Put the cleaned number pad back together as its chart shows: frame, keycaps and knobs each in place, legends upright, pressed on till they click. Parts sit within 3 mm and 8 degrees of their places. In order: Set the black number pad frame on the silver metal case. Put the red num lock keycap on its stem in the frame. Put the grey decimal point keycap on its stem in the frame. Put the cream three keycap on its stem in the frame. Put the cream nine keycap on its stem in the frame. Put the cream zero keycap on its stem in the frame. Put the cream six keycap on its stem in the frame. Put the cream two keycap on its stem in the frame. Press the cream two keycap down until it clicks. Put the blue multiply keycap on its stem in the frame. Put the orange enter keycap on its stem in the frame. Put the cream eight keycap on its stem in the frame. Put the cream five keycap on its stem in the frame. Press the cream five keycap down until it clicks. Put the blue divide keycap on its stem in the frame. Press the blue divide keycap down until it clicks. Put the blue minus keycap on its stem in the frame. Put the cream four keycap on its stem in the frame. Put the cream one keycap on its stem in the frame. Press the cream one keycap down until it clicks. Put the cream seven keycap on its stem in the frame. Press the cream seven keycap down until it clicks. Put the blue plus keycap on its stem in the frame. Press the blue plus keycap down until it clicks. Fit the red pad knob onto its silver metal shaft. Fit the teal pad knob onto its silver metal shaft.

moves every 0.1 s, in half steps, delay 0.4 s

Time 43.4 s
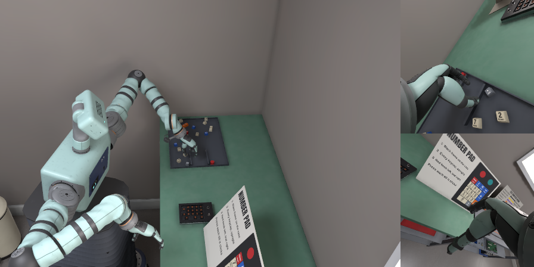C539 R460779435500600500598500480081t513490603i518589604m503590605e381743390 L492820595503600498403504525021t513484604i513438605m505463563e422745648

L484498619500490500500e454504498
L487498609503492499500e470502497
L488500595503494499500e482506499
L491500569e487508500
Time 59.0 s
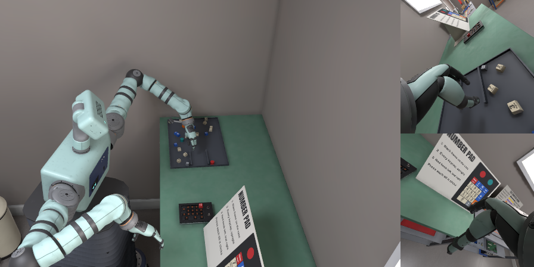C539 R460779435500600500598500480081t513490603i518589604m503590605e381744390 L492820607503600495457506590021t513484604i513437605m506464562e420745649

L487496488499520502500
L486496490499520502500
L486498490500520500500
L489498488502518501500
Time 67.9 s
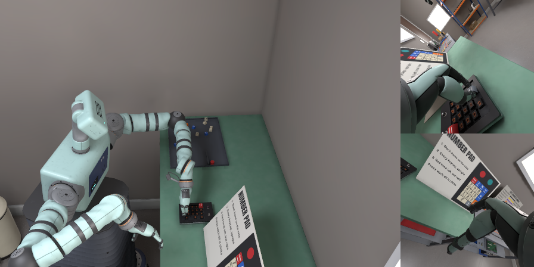C539 R460779435500600500598500480081t513490603i518589604m503590605e381744390 L489826505501600494490506599003t512471604i513450605m506462553e475774603

L499508502t501500500i500501500
L499504502t500501500i500499500
L499496502t500501500i500499500
L497482501t500501500i500499500
L497466501500500500500t500502500i500498500
L497440501t501507500i500494500m500500502
L497420501t501506500m500501506
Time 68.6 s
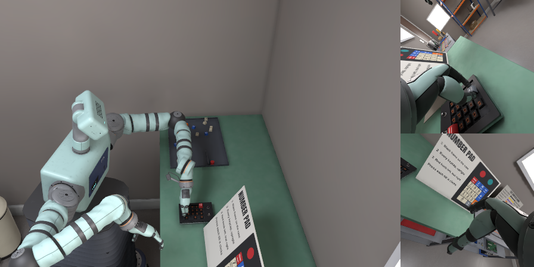C539 R460779434500600500598500480081t513490603i518589604m503590605e381744390 L489826505501600494490506599006t512474604i513448605m506462553e475774603

L497426501m500500505
L497446501m500500505
L499468502m500500504
hold
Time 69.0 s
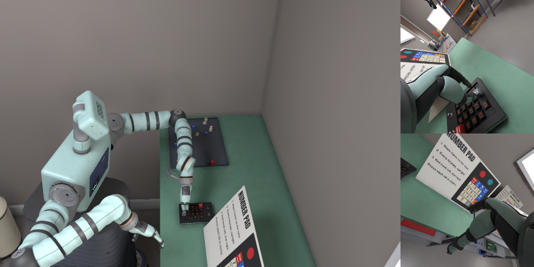C539 R460779434500600500598500480081t513490603i518589604m503590605e381744390 L489819505501600494490506599010t512476604i513446605m506463553e475770603

hold
Lm500500501
hold
hold
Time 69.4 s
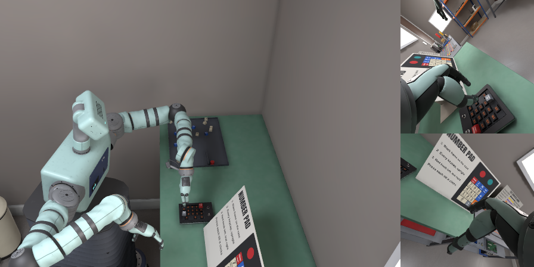C539 R460779434500600500598500480081t513490603i518589604m503590605e381744390 L489807505501600494490506599015t512480604i513441605m506463560e475763603

L499496502
L508496502497496497500
L524492505494490492500e496490505
L539486510490486486500e494480513
L554478515486482479500e490476520
L565470520483478474500e488478526
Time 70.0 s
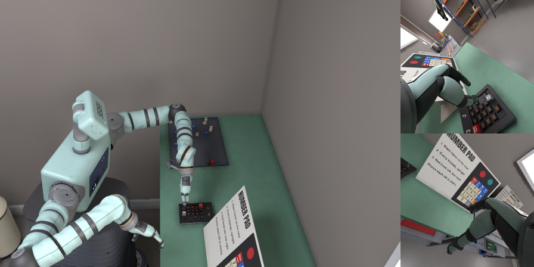C539 R460779434500600500598500480081t513490603i518589604m503590605e381744390 L489807505501600494490506599015t512480604i513441605m506463562e475763603

L571458526478480470500e482468530
L573448533473484466500e479468535
L565436541470490461500e473468540
L550432547472498462500e467466544
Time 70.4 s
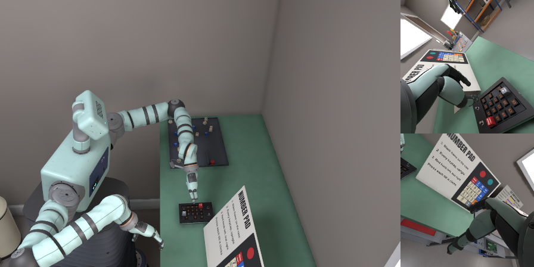C539 R460779434500600500598500480081t513490603i518589604m503590605e381743390 L500803507515598486479516596015t512480604i513441605m506463562e474759606

L532430552473508465500e463464545
L510442557478518468500e457470545
L486456565489526476500
L467474573498534485500e450476545
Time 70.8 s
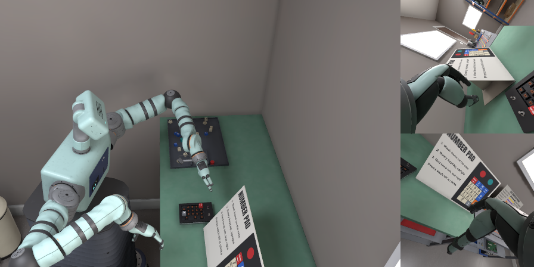C539 R460779434500600500598500480081t513490603i518589604m503590605e381743390 L517791514541586470478542588015t512480604i513441605m506463562e468751614

L452496581506536494500e447478544
L441520591518536503500e445482542
L434538599527534513500e446488538
L432552607534528519500e447496536
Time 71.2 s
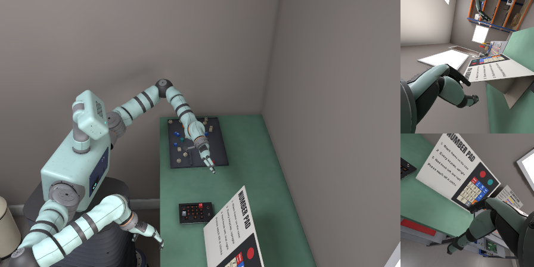C539 R460779434500600500598500480081t513490603i518589604m503590605e381743390 L517779527552571452501556583015t512480604i513441605m506463562e458744625

L433556609539520524500
L435556610541514529500
L440552605541510529500
L446544594537504528500
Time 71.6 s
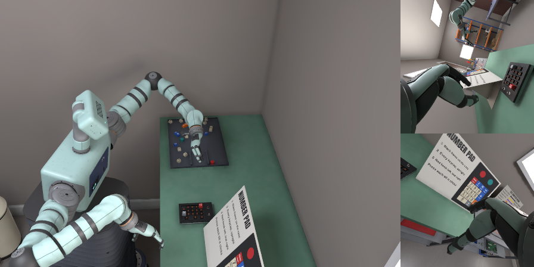C539 R460779435500600500598500480081t513490603i518589604m503590605e381743390 L503786548536580452521543588015t513480604i513441605m506463562e445740636

L452536581532500525500
L461528565527500521500
L473520548522498517500
L483510528514498510500
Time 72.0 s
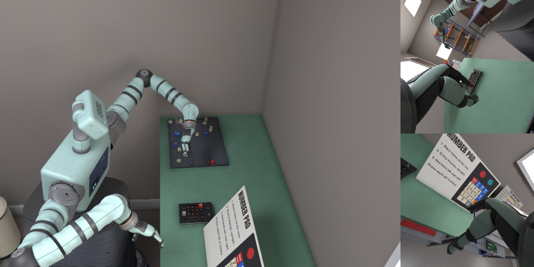C539 R460779435500600500598500480081t513490603i518589604m503590605e381743390 L489799573514596475523522595015t513480604i513441605m506463562e433741643

L490502512507500504500
hold
hold
hold
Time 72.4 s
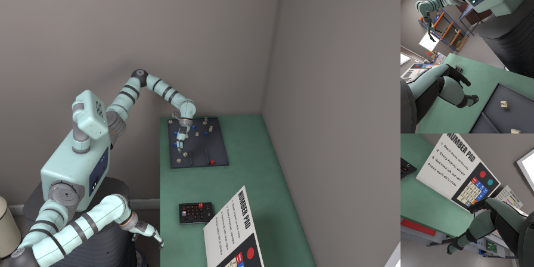C539 R460779435500600500598500480081t513490603i518589604m503590605e381744390 L481805587500600493519507598015t513480604i513441605m506463562e427743646

hold
hold
L499496497
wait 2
L499504502t500501500i499499500
L503536518500492500500t500504500i499496500
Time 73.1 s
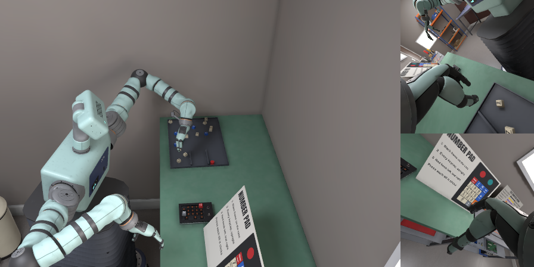C539 R460779435500600500598500480081t513490603i518589604m503590605e381744390 L480805588499600495519506598015t513480604i513441605m506463562e427743646

L508566536500480500500
L508564563500468500500i500497500
L503546585501458498500
L487524588501454498500
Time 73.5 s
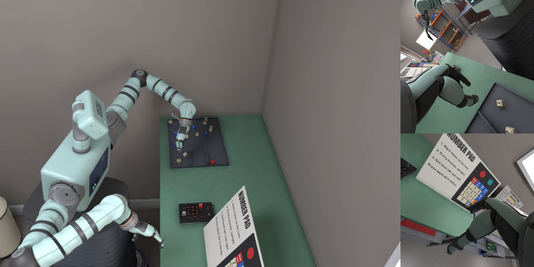C539 R460779435500600500598500480081t513490603i518589604m503590605e381744390 L481806588499600494519506598016t512480604i513441605m506463562e427743646

L476506578501458498500
L474500557501468498500
L479500535500480500500
L491500516502490501500
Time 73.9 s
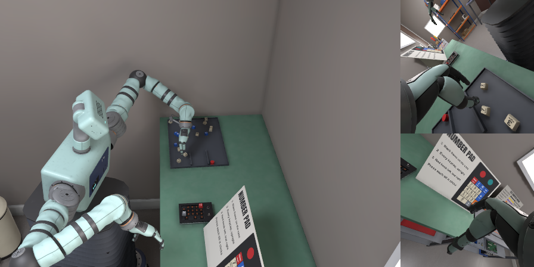C539 R461779435500600500598500480081t513490603i518589604m503590605e381744390 L483819601500600494496506600021t512484604i513437605m506463562e422746648

hold
L498496499500500500500
L496496499
hold
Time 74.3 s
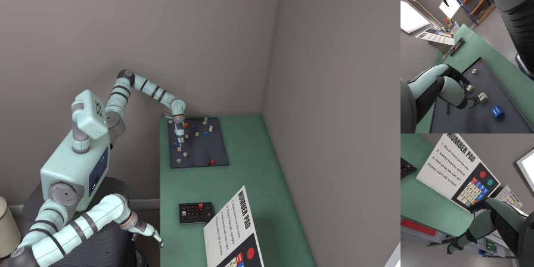C539 R460779435500600500598500480081t513490603i518589604m503590605e381744390 L478821614502600494471507595021t512484604i513437605m506463562e408747651

L498500499t500498500i500503500
L498518499t500496500i500505500
L498536499i500505500
L498536499t500496500i500505500
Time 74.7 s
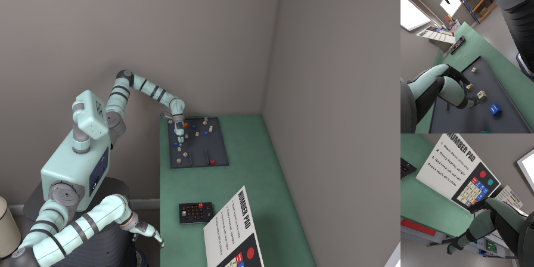C539 R460779435500600500598500480081t513490603i518589604m503590605e381744390 L478821615502600494470506595021t512484604i513437605m506463562e408747651

L497526501502500501500i500505500
L498514499t500497501i500505500
L498504499t500497500i500506500
Lt500496500i500506500
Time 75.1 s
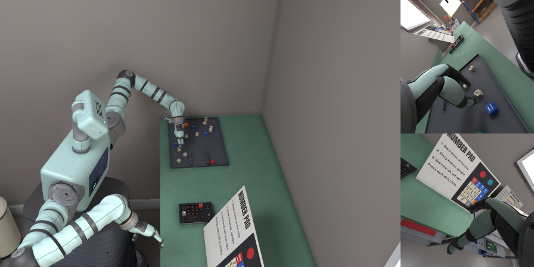C539 R460779435500600500598500480081t513490603i518589604m503590605e381744390 L478826615502600494470506595016t512481604i513441605m506463562e410747651

Lt500495500i501506500
Li501506500
Lt500498500i500504499
Lt500494498i501507497m500500499
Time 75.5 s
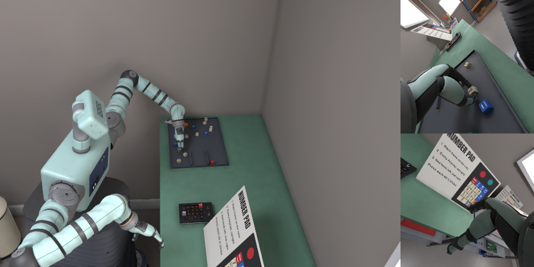C539 R460779435500600500598500480081t513490603i518589604m503590605e381744390 L478830615501600495470505595010t513478605i513447606m506463562e413747650

L498498499t501492497i502509496m500500497
hold
Lt501490497i501509497m500500497
Lt501490498m500500497
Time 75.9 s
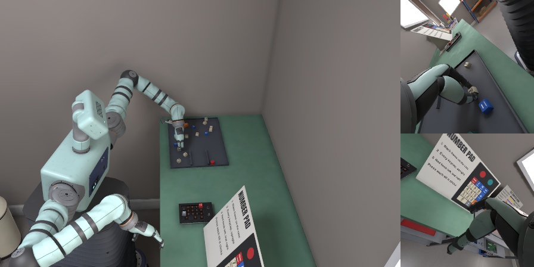C539 R460779435500600500598500480081t513490603i518589604m503590605e381744390 L478830615501600495470505595007t513476605i513451606m506463562e413747650

L498490499
L498482499
L498474499m500500497
L497472497
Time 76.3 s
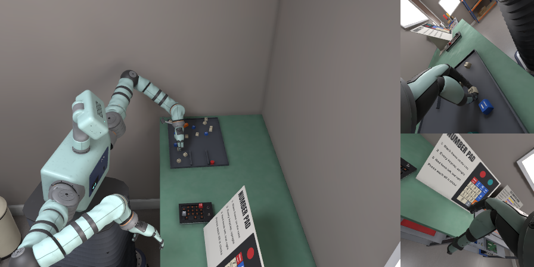C539 R460779435500600500598500480081t513490603i518589604m503590605e381744390 L478830615501600495470505595006t513476604i514452605m506463559e413747650

L502478480498502499500
L509488459m500500498
L517494430500504500500
L524496407500506500500
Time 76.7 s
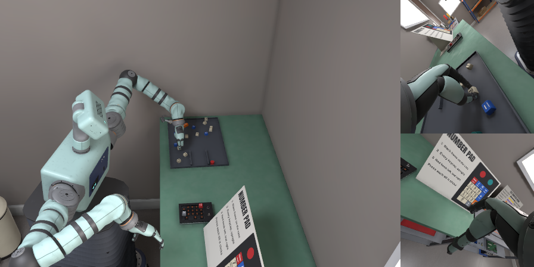C539 R460779435500600500598500480081t513490603i518589604m503590605e381744390 L478827615501600495470505595005t513475604i513451605m506463556e411747651

L525496391500506500500
L523496384498506499500
L522494381499506497500
L520494381499506497500
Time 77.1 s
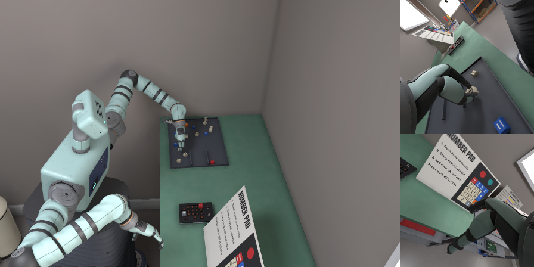C539 R460779435500600500598500480081t513490603i518589604m503590605e381744390 L480824606501600495472506596005t513475605i513451605m506463554e415746650

L518496382499506497500
L518494382498506499500
L516488381498506499500
L511482382499506497500
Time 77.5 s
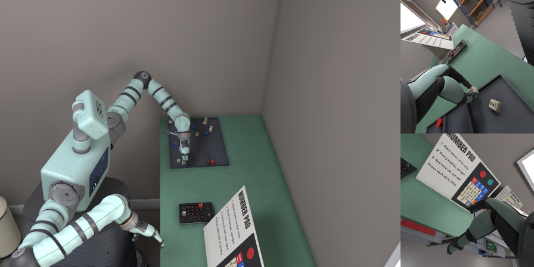C539 R460779435500600500598500480081t513490603i518589604m503590605e381744390 L486824581501600495476505597005t513475605i513451605m506463553e432745645

L511482382499506497500e576474404
L509484381499506497500e568472395
L507488381499506497500e560486393
L507494383499506497500
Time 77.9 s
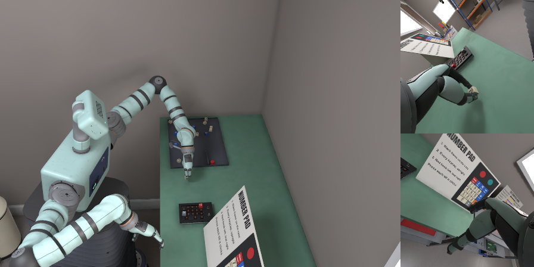C539 R460779435500600500598500480081t513490603i518589604m503590605e381744390 L490824554500600494481505598005t513475605i513451605m506463553e452744632

L504498392498504499500
L501500408498504499500
L502500434499504497500
L500500458
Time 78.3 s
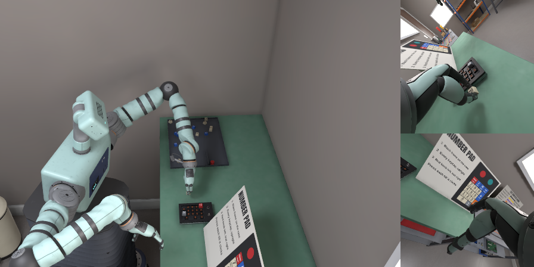C539 R460779434500600500598500480081t513490603i518589604m503590605e381744390 L493821528500600494486506599005t513475605i513451605m506463553e467739610

L500498481
hold
hold
hold
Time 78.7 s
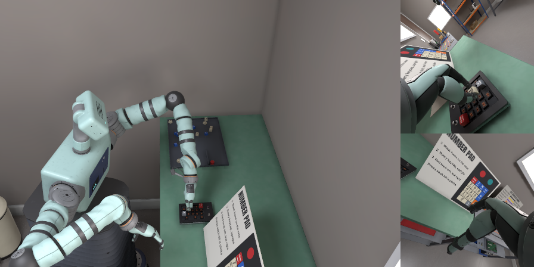C539 R460779434500600500598500480081t513490603i518589604m503590605e381744390 L493822507500600494490505599005t513475605i513451605m506463553e474739591

hold
hold
L499498504
hold
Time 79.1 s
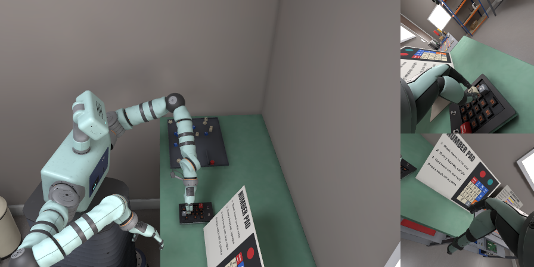C539 R460779434500600500598500480081t513490603i518589604m503590605e381744390 L494822505501600494490506599005t513475605i513451605m506463553e474738588

hold
L497496503
hold
L497502501t502482494i503517494m500499501
L499510504t504471487i506528486
L499514504t505464481i508534479
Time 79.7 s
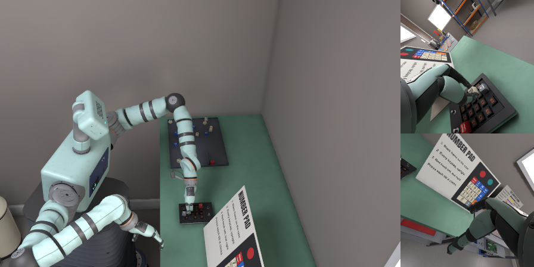C539 R460779434500600500598500480081t513490603i518589604m503590605e381744390 L494822505501600494490506599005t513475605i513451605m506463553e474739589

L497512501m500500499
L497510501i508534478
L497510501
L497512501
L497518501
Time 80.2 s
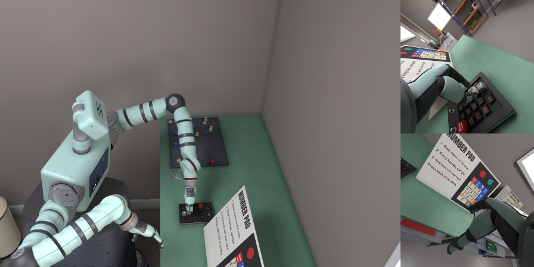C539 R460779434500600500598500480081t513490603i518589604m503590605e381744390 L494824505501600494490506599004t513474604i513452606m506462554e475740588

L499520502
hold
hold
L499512502t503473488i506528485
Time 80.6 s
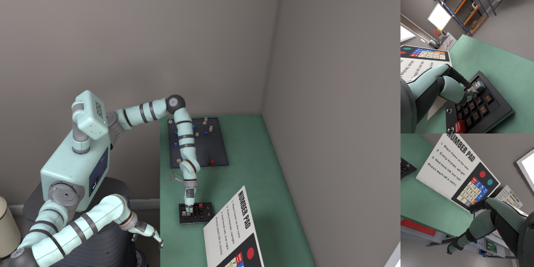C539 R460779435500600500598500480081t513490603i518589604m503590605e381744390 L494825505501600494490506599004t513473604i513452606m506462553e475741588

L499506502t501490497i502510496
L499502502t500501500i500499500
L497494501t500501500
L497482501t500501500i500498500
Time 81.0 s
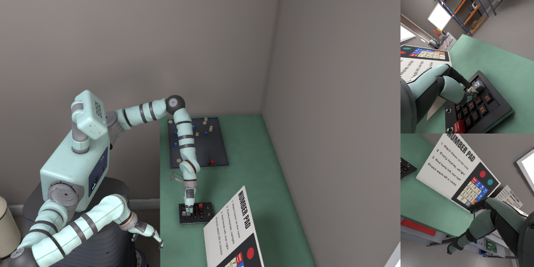C539 R460779435500600500598500480081t513490603i518589604m503590605e381744390 L494826505501600494490506599004t513474604i513452606m506462553e475741588

L497472503t500501500i500498500
L498472514500502500500t500505500i499493500m500500501
L499478529500506500500t500509500i499488500m500501504
L502488549500508500500i500489499
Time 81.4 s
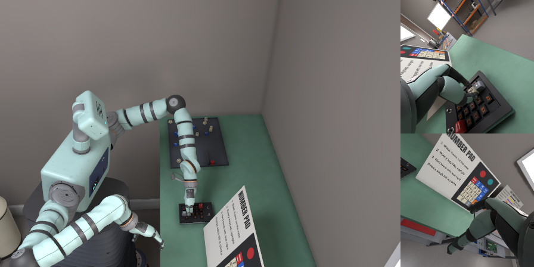C539 R460779434500600500598500480081t513490603i518589604m503590605e381744390 L494825505501600494490506599007t513476604i513450606m506462553e475740588

L505492566500512500500m499501506
L506494575500516500500t500501500i500497500m499500505
L507496580500518500500m500500505
L507498580500520500500
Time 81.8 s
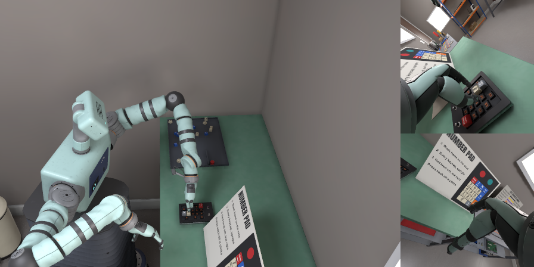C539 R460779434500600500598500480081t513490603i518589604m503590605e381744390 L494820509501600494493506600017t513482604i513442606m506463555e473739593

L507498578499522502500
L507498578501524503500
L507500580502526501500
L507500580500530500500
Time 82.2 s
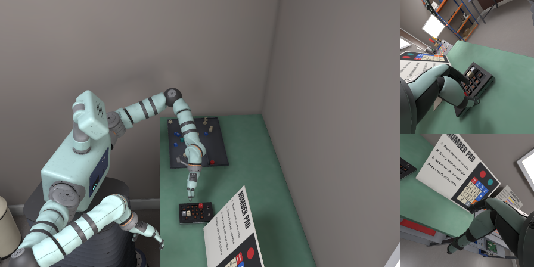C539 R460779435500600500598500480081t513490603i518589604m503590605e381744390 L496820526501600494505506600021t513484604i513437605m505464561e470745609

L507498578500532500500
L507498578502534501500
L507498578502536501500
L507498578502538501500
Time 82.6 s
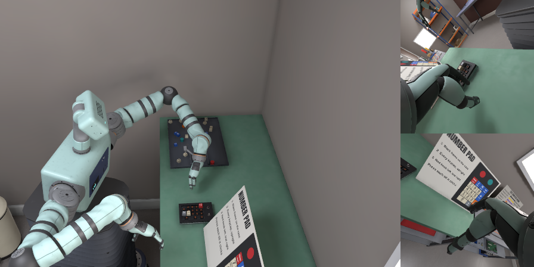C539 R460779435500600500598500480081t513490603i518589604m503590605e381744390 L498820544499600494524506597021t513484604i513437605m506464562e464750620

L507498578502540501500
L507498578502542501500
L507498578502544501500
L508498576503548499500
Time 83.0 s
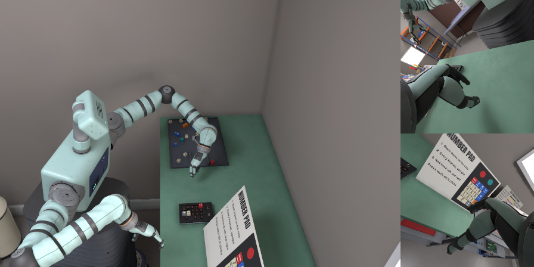C539 R460779435500600500598500480081t513490603i518589604m503590605e381744390 L500820561498600494549507587021t513484604i513437605m506464562e461752625

L508498576504550499500
L507498578504552499500
L507498578502554501500
L507498578502556501500
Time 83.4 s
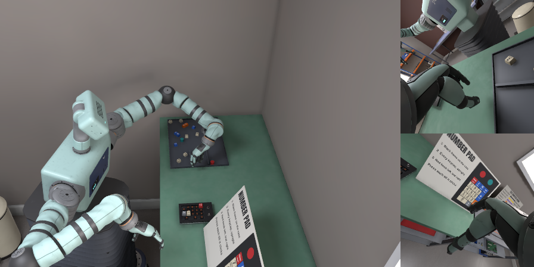C539 R460779435500600500598500480081t513490603i518589604m503590605e381744390 L501820579496600494574507567021t513484604i513437605m506464562e461752625

L508498576504558499500
L507498578504562499500
L507496578503564499500
L507496578503566499500
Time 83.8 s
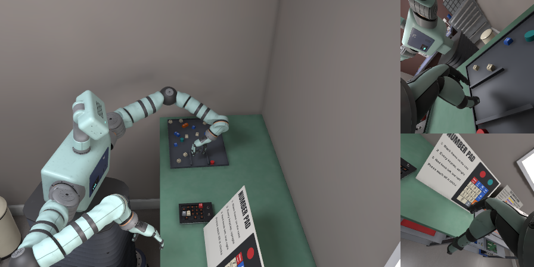C539 R460779435500600500598500480081t513490603i518589604m503590605e381744390 L503820596495600496594506532021t513484604i513437605m506464562e464752622

L506496577504568499500
L507496578505570497500
L507496578503572497500
L507496578503574499500e474490530
